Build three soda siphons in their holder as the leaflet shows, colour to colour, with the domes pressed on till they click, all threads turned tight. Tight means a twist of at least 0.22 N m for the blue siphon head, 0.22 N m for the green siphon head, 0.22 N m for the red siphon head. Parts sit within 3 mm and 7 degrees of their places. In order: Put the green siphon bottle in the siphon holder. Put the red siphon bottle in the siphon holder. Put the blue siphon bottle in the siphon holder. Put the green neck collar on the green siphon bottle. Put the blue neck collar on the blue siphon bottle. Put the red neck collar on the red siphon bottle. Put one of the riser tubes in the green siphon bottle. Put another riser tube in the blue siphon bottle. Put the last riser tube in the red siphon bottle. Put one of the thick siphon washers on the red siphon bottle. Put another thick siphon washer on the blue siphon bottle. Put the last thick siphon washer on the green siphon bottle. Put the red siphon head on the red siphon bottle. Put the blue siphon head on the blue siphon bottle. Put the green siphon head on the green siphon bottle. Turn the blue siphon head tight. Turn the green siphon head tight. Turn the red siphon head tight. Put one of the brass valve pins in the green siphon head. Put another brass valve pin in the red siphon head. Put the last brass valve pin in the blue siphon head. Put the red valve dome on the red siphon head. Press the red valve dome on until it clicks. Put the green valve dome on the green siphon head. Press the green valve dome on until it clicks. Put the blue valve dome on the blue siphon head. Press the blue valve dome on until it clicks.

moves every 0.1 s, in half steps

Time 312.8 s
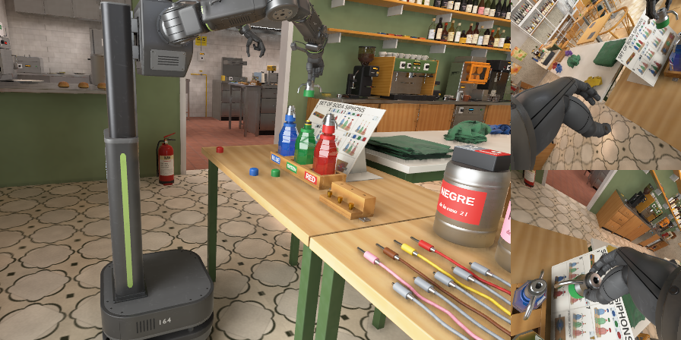C516 R556507603500600500529500596025t512519604i520557605m505557605r491536547l482535543e514447517 L499479694500600499400500505044t513489604i520432606m506433605r491466556l482467550e402449701

R493510460500542500500e487476471
R493510460500542500500e489486472
R493510460500544500500e491494472
R493510460500544500500e493500472
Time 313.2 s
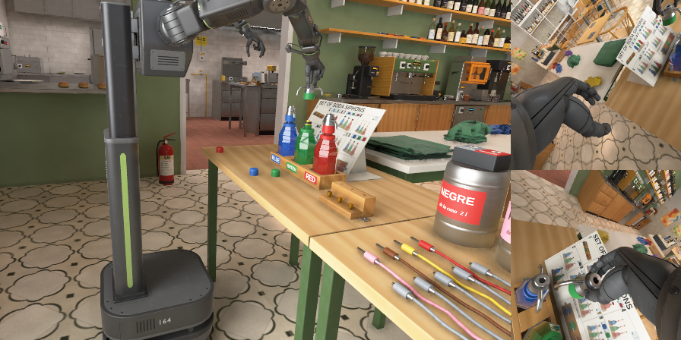C516 R555510596500600500553500585025t512519604i520557605m505557605r491536547l482535543e512444512 L499479694500600499400500505044t513489604i520432606m506433605r491466556l482467550e402449701

R495510460500544500500e495508473
R495510460500544500500e496514475
R495510462500544500500t500518495e498518477
R493510460500544500500
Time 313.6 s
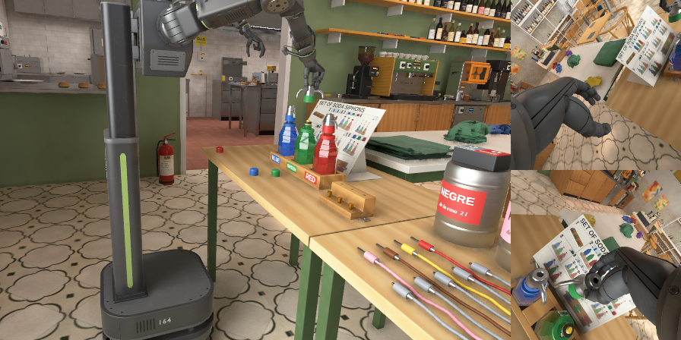C516 R555512589500600500574500567025t512519604i520557605m505557605r491536547l482535543e511445506 L499479694500600499400500505044t513489604i520432606m506433605r491466556l482467550e402449701

R493510460500544500500
R493510460500544500500
R495510462500544500500e500514490
R495510462500544500500e502522490
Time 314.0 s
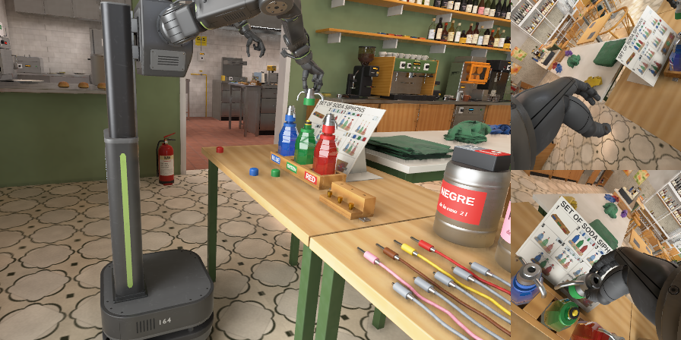C516 R554514583500600500590500545025t511519604i520557605m505557605r491536547l482535543e510447503 L499479694500600499400500505044t513489604i520432606m506433605r491466556l482467550e402449701

R493512462500544500500
R493510460500544500500t503518495
R493514460500544500500
R495520462498542500500
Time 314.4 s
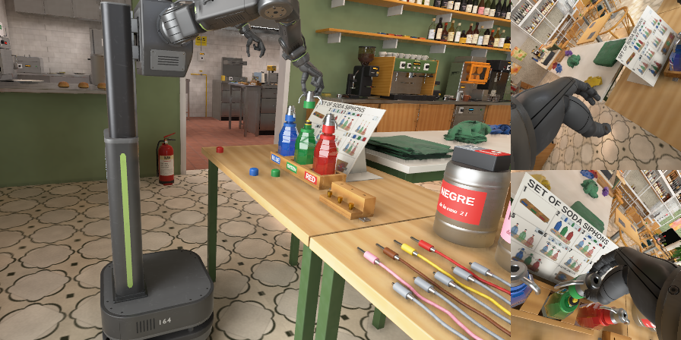C516 R553516576500600500598500519025t512519604i520557605m505557605r491536547l482535543e510450501 L499479694500600499400500505044t513489604i520432606m506433605r491466556l482467550e402449701

R494530466498538500500
R496536475498528500500
R497538483500518500500
R498526491
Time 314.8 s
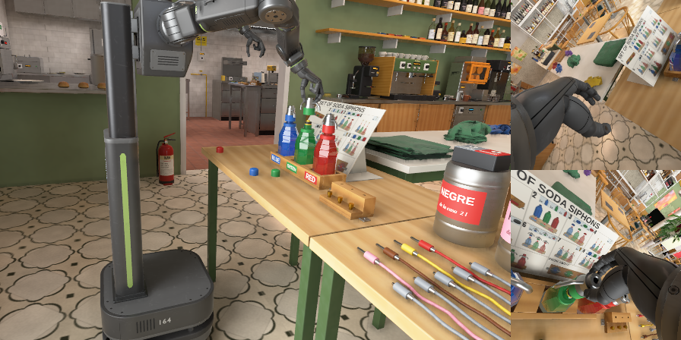C516 R553522571500600500600500499025t512519604i520557605m505557605r491536547l482535543e511453501 L499479694500600499400500505044t513489604i520432606m506433605r491466556l482467550e402449701

hold
hold
hold
hold
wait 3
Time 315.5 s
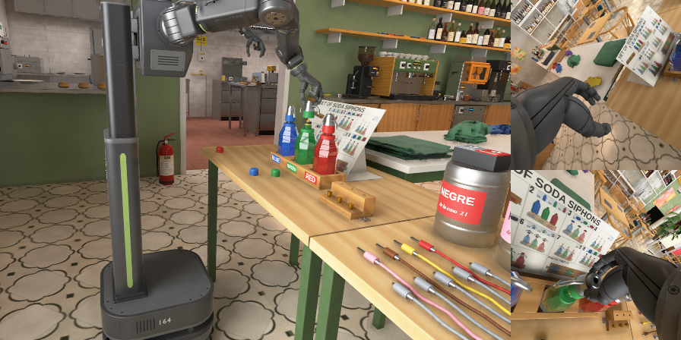C516 R552524571500600500600500498025t512519604i520557605m505557605r491536547l482535543e511454501 L499479694500600499400500505044t513489604i520432606m506433605r491466556l482467550e402449701

hold
hold
R500498500
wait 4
R498500498
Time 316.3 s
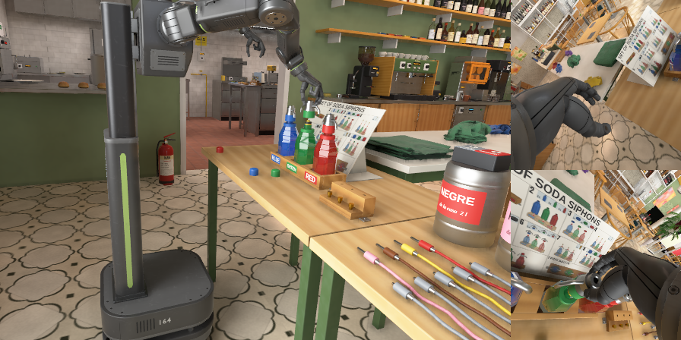C516 R553524571500600500600500498025t512519604i520557605m505557605r491536547l482535543e511454502 L499479694500600499400500505044t513489604i520432606m506433605r491466556l482467550e402449701

R498504498500502498500
R498508498500504498500
R496512499
R498512500
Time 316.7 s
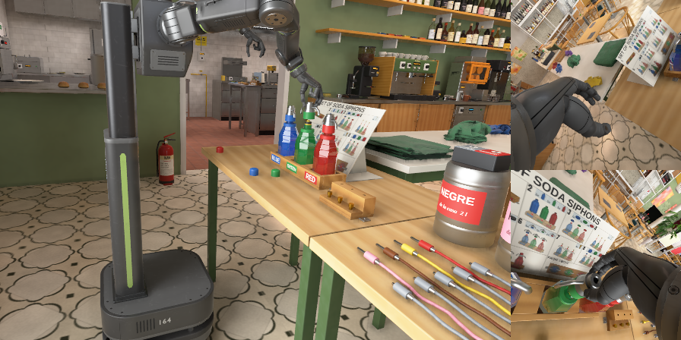C516 R553526571501600500600499497025t512519604i520557605m505557605r491536547l482535543e512454502 L499479694500600499400500505044t513489604i520432606m506433605r491466556l482467550e402449701

R498510500
R498510498e502498509
R498510498
R498510498
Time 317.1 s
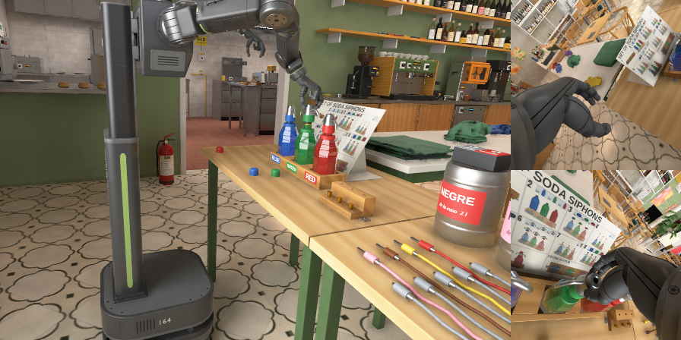C516 R553528571501600500600499497025t512519604i520557605m505557605r491536547l482535543e512455503 L499479694500600499400500505044t513489604i520432606m506433605r491466556l482467550e402449701

R498510500
R496512499
R498510500
R498510498t503518495i498491498m500491496
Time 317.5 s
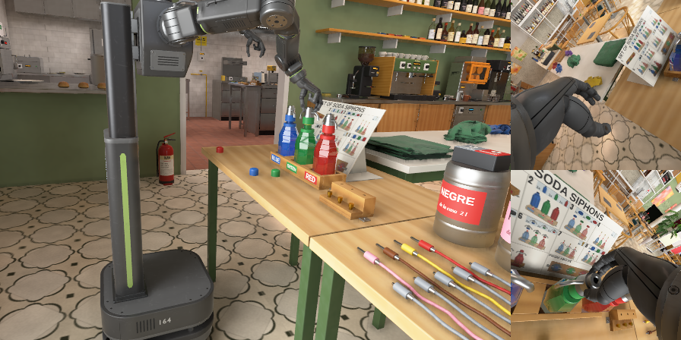C516 R553530571501600500600499496025t512519604i520557605m505557605r491536547l482535543e513456504 L499479694500600499400500505044t513489604i520432606m506433605r491466556l482467550e402449701

R498510498
R496510497
hold
hold
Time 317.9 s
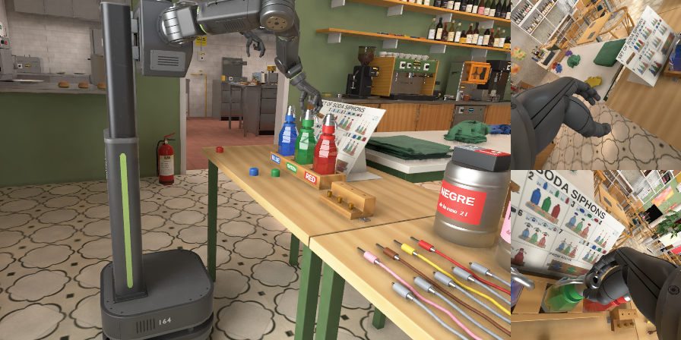C516 R553532571501600500600499497025t513519604i520558606m505557605r491536547l482535543e513457504 L499479694500600499400500505044t513489604i520432606m506433605r491466556l482467550e402449701

hold
R500498500500508500500
R500498500500522500500
R498500500500534500500
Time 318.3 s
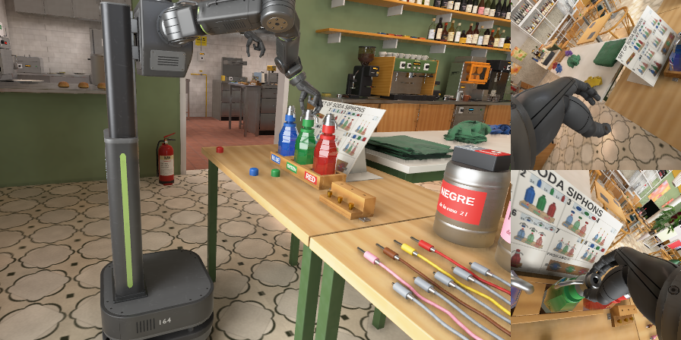C516 R553532571501600500599499489025t512519604i520557606m505557605r491536547l482535543e513457505 L499479694500600499400500505044t513489604i520432606m506433605r491466556l482467550e402449701

R498500500500540500500
R498502500500542500500
R498502500500544500500
R498502500498536500500
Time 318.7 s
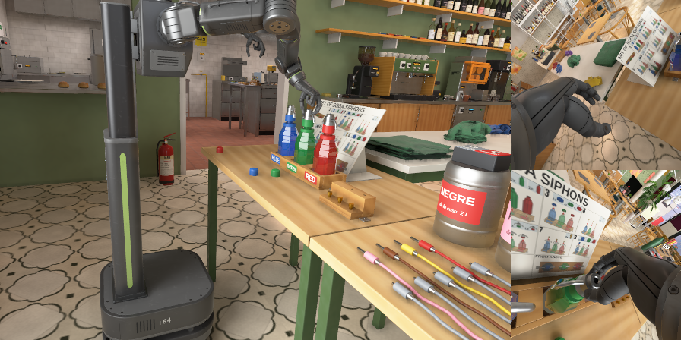C516 R553533571501600500593499464025t512519604i520557606m505557605r491536547l482535543e515458510 L499479694500600499400501505044t513489604i520432606m506433605r491466556l482467550e402449701

R498502500498522500500
hold
hold
hold
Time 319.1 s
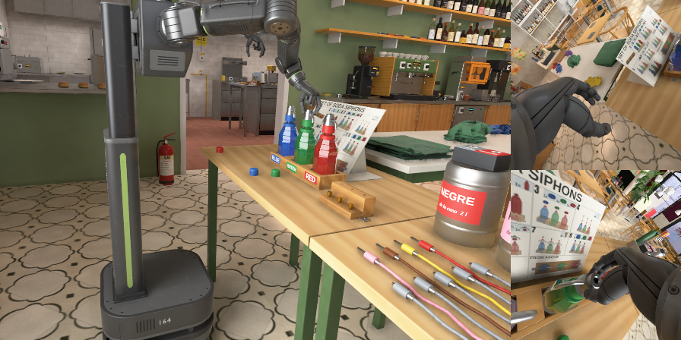C516 R553533571501600499591499458025t512519604i520557606m505557605r491536547l482535543e516459513 L499479694500600499400501505044t513489604i520432606m506433605r491466556l482467550e402449701

Rt502509498i499496499m500495499e501486508
R500500498t499500500i500499500m500499500
Rt500499500i500501500m500501500
R498498498t500499500i500502500m500502500e501492508
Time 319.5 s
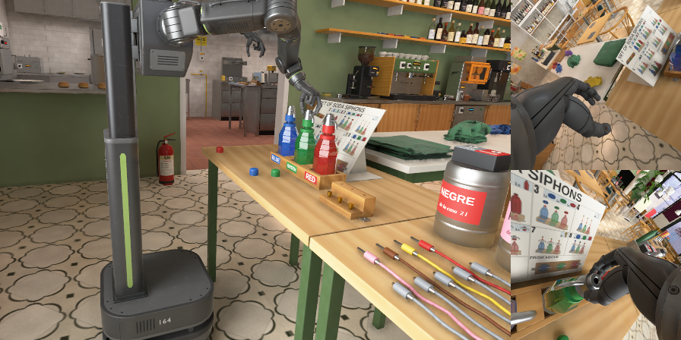C516 R553533571501600499591499458028t511517604i520558606m505558605r491536547l482535543e516457514 L499479694500600499400500505044t513489604i520432606m506433605r491466556l482467550e402448701

R498488498t501499500i500503500m500502500e499486506
R498476498t501498500i500503500m500503500e497476506
R498460498t501492500i500509500m500508500r500500502l500500501e493460505
R498446500t501493500r500499503l500498505e489448502
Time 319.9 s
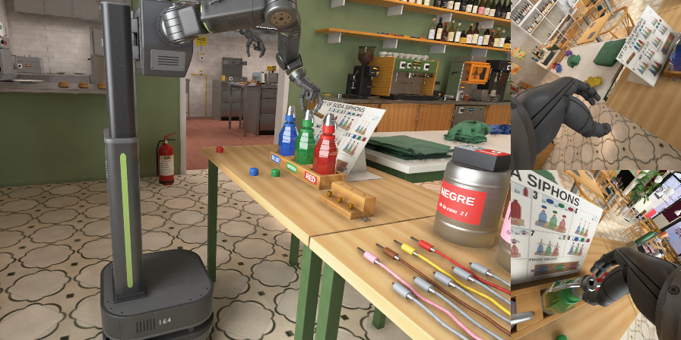C516 R553528571501600499591499458040t512512604i520565606m505564605r491536548l482535544e515452514 L499479694500600499400500505044t513489604i520432606m506433605r491466556l482467550e402449701

R496448499t501496500r500498506l500499504e489452504
R498460500t501500500i500501500m500502500l500499502e491462504
R498478498500500500500r500500503l501499502
Rt500501500r500500502l501499502
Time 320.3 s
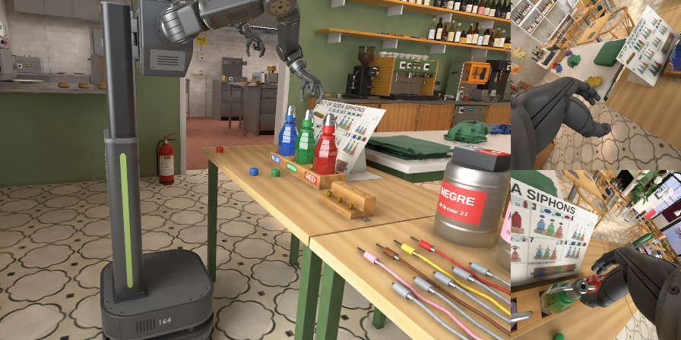C516 R553522571501600499591499458044t513510604i520567606m505567605r491534553l482533548e513445515 L499479695500600499400501505044t513489604i520432606m506433605r491466556l482467550e402448701

Rr500500502
R498498498l500500501
Rr500500501l500500501
R498498498i500501500r500500501
Rt513507501i501508499m500504501r500500501
Rt535524495i501521497m500517502r500500516l501500505
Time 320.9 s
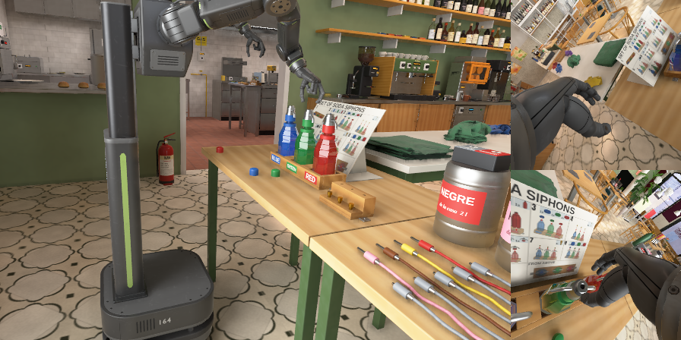C516 R553521571501600499591499458044t515512605i520570606m505568606r491534555l482532550e513445514 L499479694500600499400500505044t513489604i520432606m506433605r491466556l482467550e402448701

Rt544542482i502539486m499536497r498519539l497507526
Rt531555467i502543478m499550484r494562540l489536537
Rt498557461m498538484r494585511l483565518
Rt487539472m499520487r496567488l486559498
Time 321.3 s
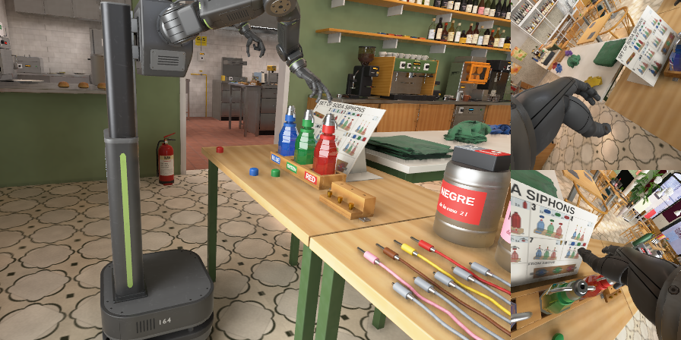C516 R553521571501600499591499458036t560568576i522616586m504618595r486589602l470565588e513445514 L499479694500600499400500505044t513489604i520432606m506433605r491466556l482467550e402448701

Rt489519485i500502497m499508492r500523489l495529491
Rt497502499i497492508m500499501r500503497l499509494
Rt499487509i492467521m499469515r501479511l500496503
Rt492474513i492440523m500427505r503443508l506469510
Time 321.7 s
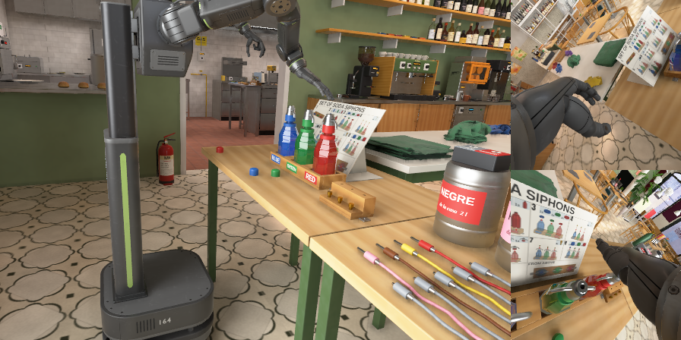C516 R553521571501600499591499458016t548584566i519608594m503616596r486611592l466596578e513445514 L499479694500600499400500505044t513489604i520432606m506433605r491466556l482467550e402448701

Rt481465507i495434512m501421474r505424479l513441494
Rt474464497i499456501m502448458r505443458l514445472
Rt480474494r503476461l504468466
Rt488487497l504493477
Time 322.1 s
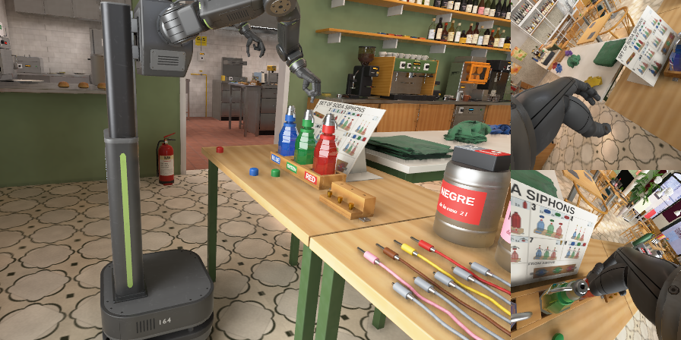C516 R553521571501600499591499458000t525544571i514542605m505537566r491534562l479532559e513445514 L499479694500600499400500505044t513489604i520432606m506433605r491466556l482467550e402448701

Rt494494498i500499500m500499496r500500494l503500494
R498498500500498500500l501501496
R496500509500486500500t498499498i500499500l501500498
R492502521500474500500i500499500
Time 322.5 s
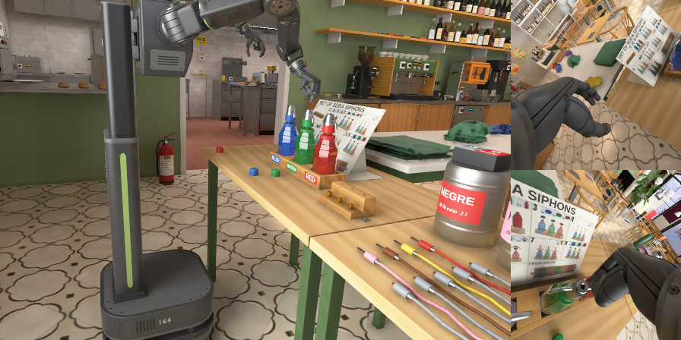C516 R553521572501600499592499460000t519538569i514542605m505536562r491534556l481533551e513445514 L499479694500600499400500505044t513489604i520432606m506433605r491466556l482467550e402448701

R490502531500464500500
R490502535500458500500t499500499i500499500
R489502537502456500500e500498502
R490502535502456500500
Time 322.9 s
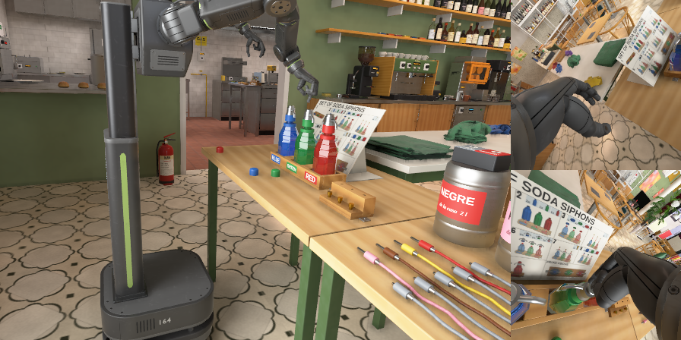C516 R551522578501600499599499483000t517537568i514540605m505536562r491534556l481532550e513445514 L499479694500600499400500505044t513489604i520432606m506433605r491466556l482467550e402448701

R490502535502458500500
R488502534502458500500e503514496
R489502537502456500500e505524493
R489502537502456500500e505522495
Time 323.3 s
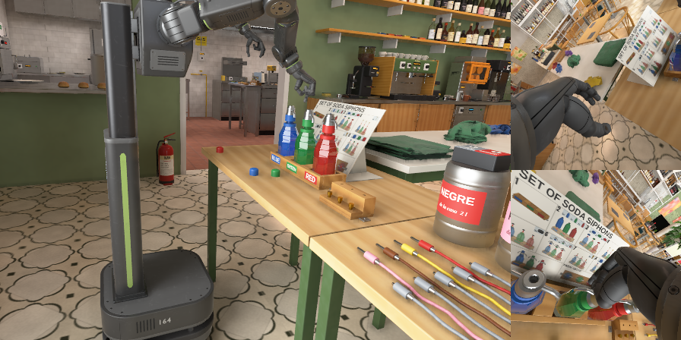C516 R549523585500600500599500510000t517537567i515540604m505536562r491534556l481532550e514447514 L499479695500600499400500505044t513489604i520432606m506433605r491466556l482467550e402449701

R490504535500456500500
R490504535500458500500
R490506535502458500500e504518499
R490512535502458500500e506528499
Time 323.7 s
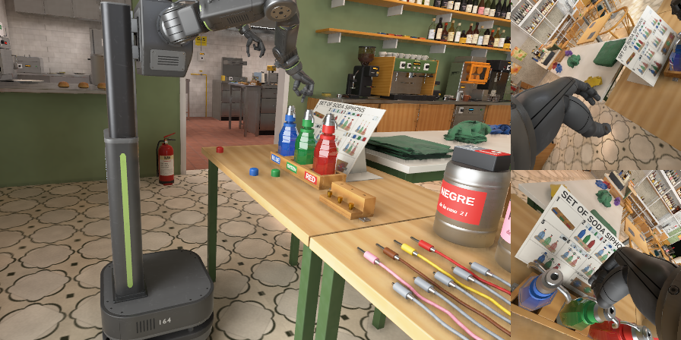C516 R548524591500600499593500536000t517537567i515540604m505536562r491534556l481532550e514449514 L499479694500600499400500505044t513489604i520432606m506433605r491466556l482467550e402448701

R490526531502462500500e508534501
R491542525500468500500
R493550515502480500500
R497546508
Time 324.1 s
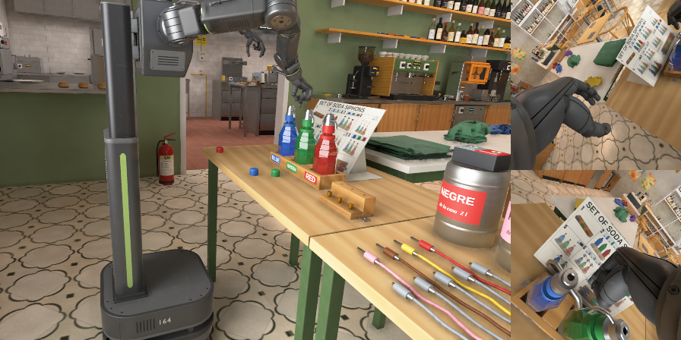C516 R547530597500600500584500554000t517537567i515540604m505536562r491534556l481532550e516455515 L499479694500600499400500505044t513489604i520432606m506433605r491466556l482467550e402449701

R498530502
hold
hold
hold
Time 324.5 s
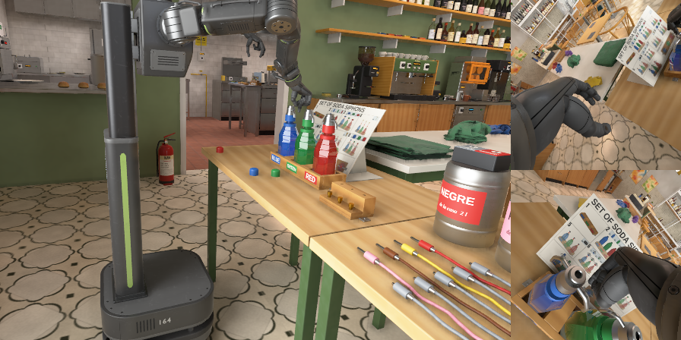C516 R546534597500600501583500555000t517537567i515540604m505536562r491534556l481532550e516457516 L499479694500600499400501505044t513489604i520432606m506433605r491466556l482467550e402449701

hold
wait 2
R492498488
R480498478
R461500470
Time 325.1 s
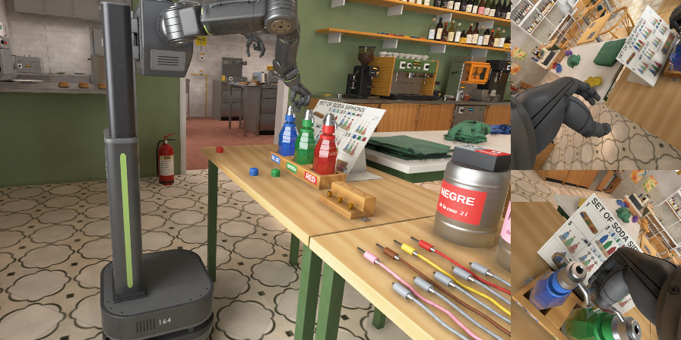C516 R545534595500600501583500555000t517537567i515540604m505536562r491534556l481532550e516458514 L499479695500600499400500505044t513489604i520432606m506433605r491466556l482467550e402449701

R444500471e493496472
R435500488
R431500510
R441500536
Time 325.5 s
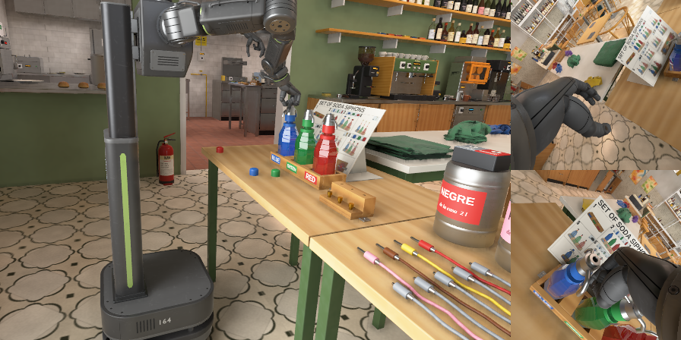C516 R534534594500600501584499555000t517537567i514541605m505536562r491534556l481532550e515458511 L499479694500600499400500505044t513489604i520432606m506433605r491466556l482467550e402449701

R453500554
R478500567i500499500
R500500569e511502575
R525500562e507498564
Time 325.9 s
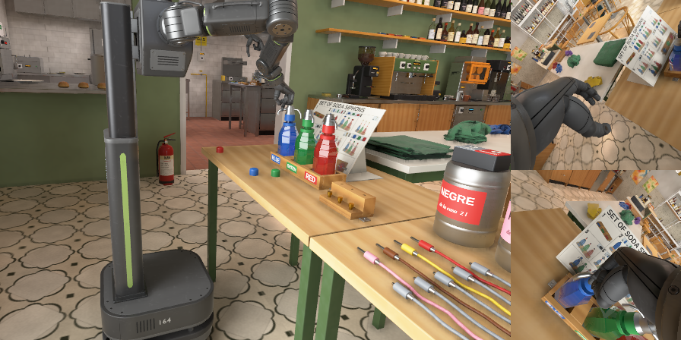C516 R531534606500600500584500555000t517537567i515539604m505536562r491534556l481532550e517458522 L499479694500600499400501505044t513489604i520432606m506433605r491466556l482467550e402449701

R546500551
R562500530
R568498506
R567498480i500502501
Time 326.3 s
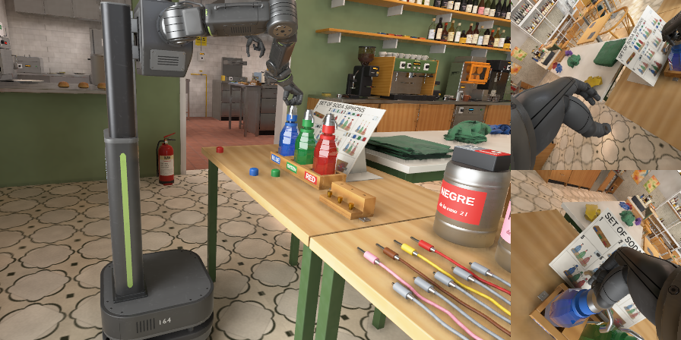C516 R540535611499600500583500555000t517537567i515538604m505536562r491534556l481532550e518459528 L499479695501600499400501505044t513489604i520432606m506433605r491466556l482467550e402449701

R559498458500500498500i500503501
R541498440i499503501e496496455
R521498429e494494446
R493500426i499502501e491494439
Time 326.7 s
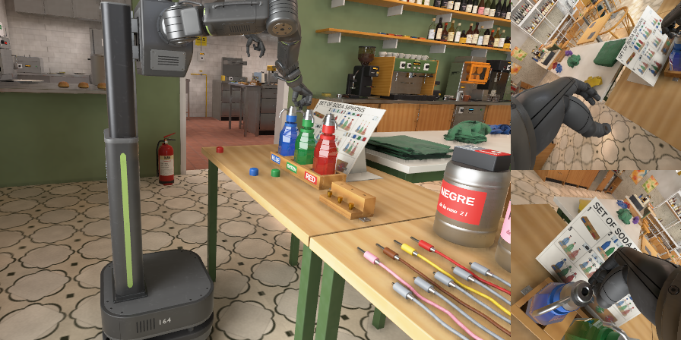C516 R548535601500600500583500555000t517537567i514541605m505536562r491534556l481532550e517458521 L499479695500600499400501505044t513489604i520432606m506433605r491466556l482467550e402449701

R470500431
R449500448
R435500466
R428502493
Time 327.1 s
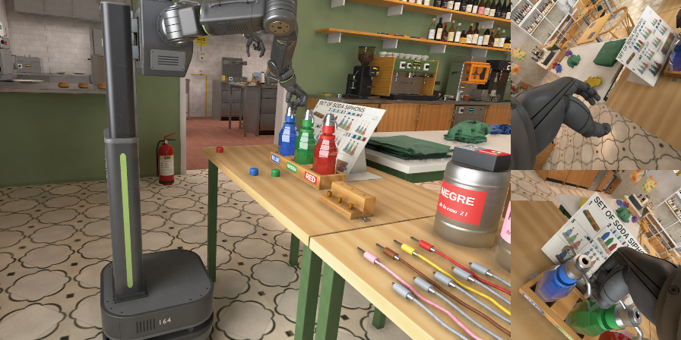C516 R539535592501600500583499555000t517537567i514542605m505536562r491534556l481532550e515458511 L499479694500600499400500505044t513489604i520432606m506433605r491466556l482467550e402448701

R430502516
R442500540i500499500e511500543
R457500555e513498563
R480500565i500499500
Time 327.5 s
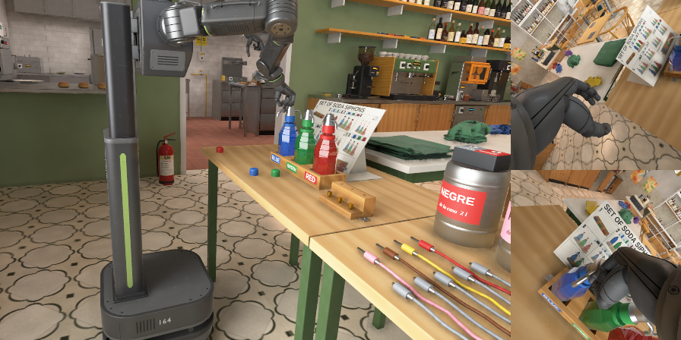C516 R530535599500600500583500555000t517537567i514541605m505536562r491534556l481532550e516459516 L499479694500600499400500505044t513489604i520432606m506433605r491466556l482467550e402448701

R502500569
R527500562i500499500
R548498549
R562498526
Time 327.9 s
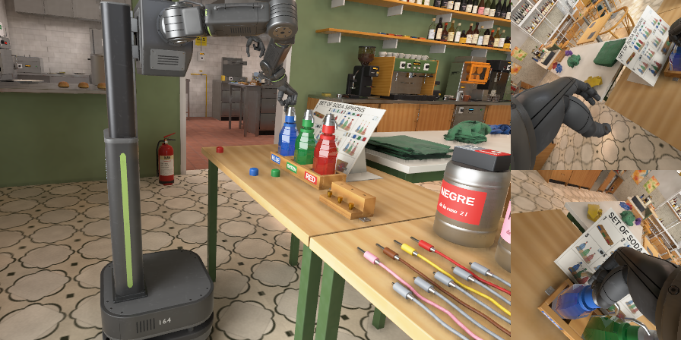C516 R535535610500600500583500555000t517537567i515538604m505536562r491534556l481532550e518460527 L499479695500600499400501505044t513489604i520432606m506433605r491466556l482467550e402448701

R569498502e500500510
R565498477e499496486
R557498457i499503501e498496469
R538500438e496496455
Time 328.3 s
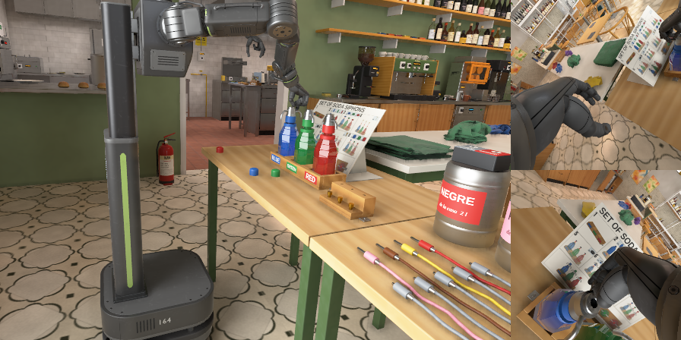C516 R546535607500600500583500555000t517537567i515539604m505536562r491534556l481532550e518459526 L499479695501600499400501505044t513489604i520432606m506433605r491466556l482467550e402449701

R519500428i499503501e493500438
R491500427e491500437
R468500433e489502439
R448500450e489498449
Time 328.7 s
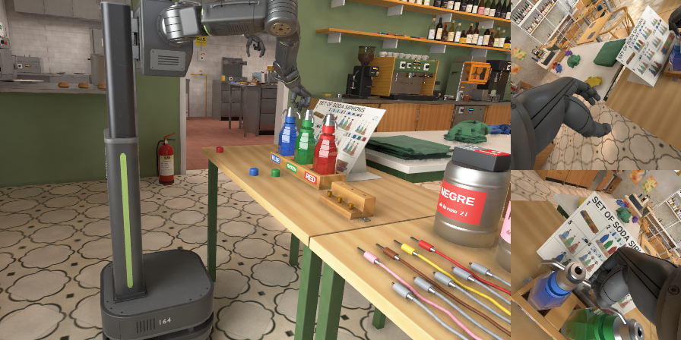C516 R545535595501600500583499555000t517537567i514542605m505536562r491534556l481532550e516459514 L499479694500600499400500505044t513489604i520432606m506433605r491466556l482467550e402448701

R434502470
R428500495
R430500518i500498499
R442500540i500497499
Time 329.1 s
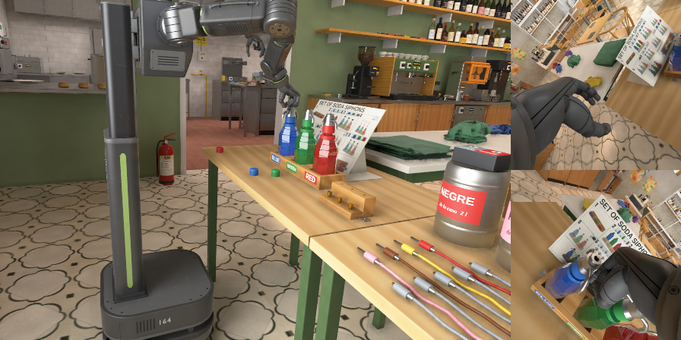C516 R533536594501600500583499555000t517537567i514542605m505536562r491534556l481532550e515460511 L499479694500600499400500505044t513489604i520432606m506433605r491466556l482467550e402449701

R459500558e513502561
R483500568i500498499e513500574
R505500570i500497499e509498571
R530500560i500497499
